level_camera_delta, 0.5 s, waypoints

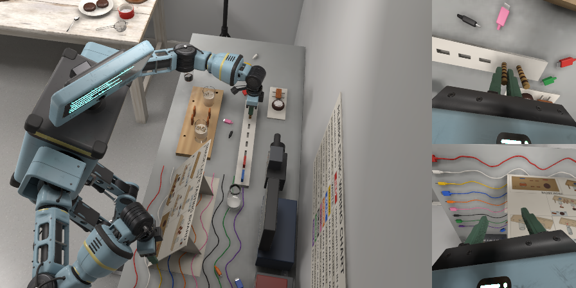R -163 1257 517, 13 99 0, -11 1 99, 72. L 192 1418 1236, 0 100 0, 15 0 99, 12. Base. Camera 1492, 2 80 59, 100 -2 0

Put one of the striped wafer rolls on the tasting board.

L486462486500500500499 B500500500
